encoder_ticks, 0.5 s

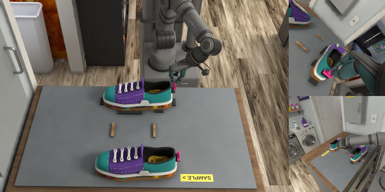R joints -9 4 16 98 -37 99 121, 397 29 1007, 1 -8 -100, -8 -99 8, 0, tips 13 32 104, 14 45 106, 6 37 54. Torso joints 438. Base. Camera 1362 -111 1997, -67 1 -75, 1 100 1
1950,2098,2234,3160,1625,3175,3425,0,13,32,104,14,45,106,6,37,54,438,0,0,2048

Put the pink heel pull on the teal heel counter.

1942,2123,2236,3171,1608,3181,3471,0,15,38,102,15,38,103,6,37,55,438,0,0,2048
